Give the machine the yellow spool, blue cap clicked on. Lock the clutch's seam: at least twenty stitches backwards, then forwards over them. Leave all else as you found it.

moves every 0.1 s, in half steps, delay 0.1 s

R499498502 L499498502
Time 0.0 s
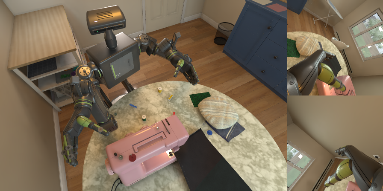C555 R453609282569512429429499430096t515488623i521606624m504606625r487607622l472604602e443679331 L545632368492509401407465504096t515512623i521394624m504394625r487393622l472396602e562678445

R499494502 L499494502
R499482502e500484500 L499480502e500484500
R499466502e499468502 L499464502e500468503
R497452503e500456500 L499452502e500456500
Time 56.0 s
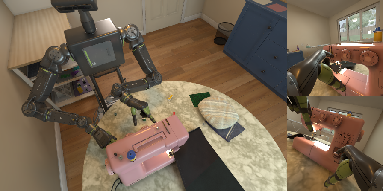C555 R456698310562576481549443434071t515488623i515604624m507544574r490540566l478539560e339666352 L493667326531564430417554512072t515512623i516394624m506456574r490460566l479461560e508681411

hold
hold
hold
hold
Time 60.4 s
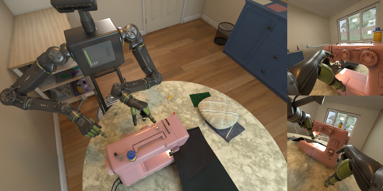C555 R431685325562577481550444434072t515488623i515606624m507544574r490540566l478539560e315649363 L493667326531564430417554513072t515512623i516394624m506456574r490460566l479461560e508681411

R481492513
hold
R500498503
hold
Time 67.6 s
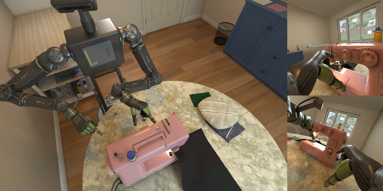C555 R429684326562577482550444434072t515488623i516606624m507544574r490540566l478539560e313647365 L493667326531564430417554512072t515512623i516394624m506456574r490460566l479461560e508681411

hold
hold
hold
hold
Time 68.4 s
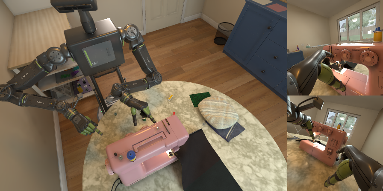C555 R429684326562577482550444434072t515488623i516606624m507544574r490540566l478539560e313647365 L493667326531564430417554513072t515512623i516394624m506456574r490460566l479461560e508681411

L494506501
L500504497
L505500491
L506498489
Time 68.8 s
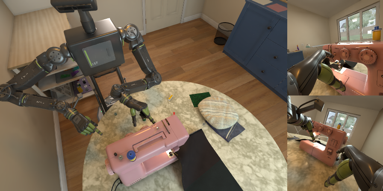C555 R429684326562577482550444434072t515488623i516606624m507544574r490540566l478539560e313647365 L493669325531564430417554512072t515512623i516394624m506456574r490460566l479461560e507682411

L508498491
hold
L503498500
L497498510
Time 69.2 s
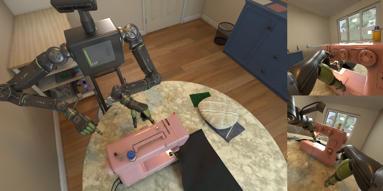C555 R428684326562577482550444434072t515488623i516606624m507544574r490540566l478539560e313647365 L493668324532564430417554512071t515512623i515395624m506456574r490460566l479461560e507681411

L495498519e503500503
L494498516
L498498509
hold
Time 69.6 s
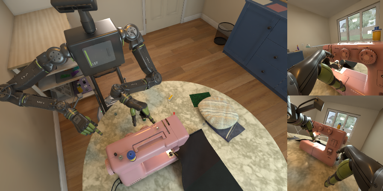C555 R429684326562577482550444434072t515488623i516606624m507544574r490540566l478539560e313647365 L492668326531564430417554512072t515512623i515394624m506456574r490460566l479461560e508682411

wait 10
L499498504
L491498524
L480498546
L473498564
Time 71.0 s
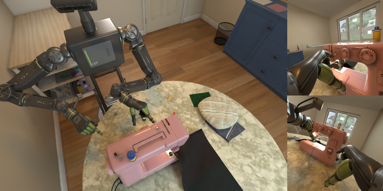C555 R429684326562577482550444434072t515488623i516606624m507544574r490540566l478539560e313647365 L491668329531564430417554513072t515512623i515394624m506456574r490460566l479461560e507683413

L466498576e477532528
L463498579e459546537
L466498576e448548540
L473498564e454542537
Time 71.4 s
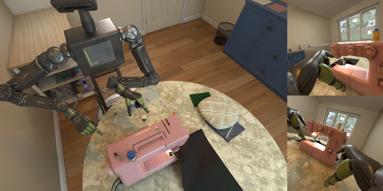C555 R429684326562577482550444434072t515488623i516606624m507544574r490540566l478539560e313647365 L483668345531564430417554513072t515512623i515394624m506456574r490460566l479461560e500692420

L479498547e462530531
L490498525e476516516
L498498509
hold
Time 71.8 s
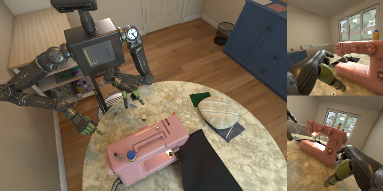C555 R428684326562577482550444434072t515488623i516606624m507544574r490540566l478539560e313647365 L479668354532564430417554513072t515512623i515394624m506456574r490460566l479461560e495696425

hold
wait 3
L500500500
hold
R502498501
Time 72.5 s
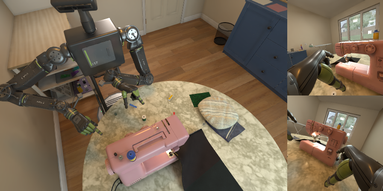C555 R429684326562577482550444434072t515488623i516606624m507544574r490540566l478539560e313647365 L479668353532564430417554513072t515512623i515394624m506456574r490460566l479461560e495696425

hold
hold
hold
hold
